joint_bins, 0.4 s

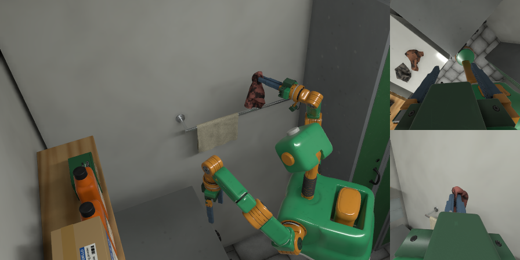R joints 156 67 -69 104 -114 96 -145, 325 -335 1509, 96 -25 8, -25 -97 -3, 5. L joints 157 19 -137 56 148 -115 23, 337 181 1278, 0 0 -100, 0 -100 0, 80. Torso joints 858. Camera -15 921 2356, 36 -67 -65, -91 -41 -9

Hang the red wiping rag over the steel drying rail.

117 135 122 89 88 94 100 13 128 128 128 128 128 128 128 255 128
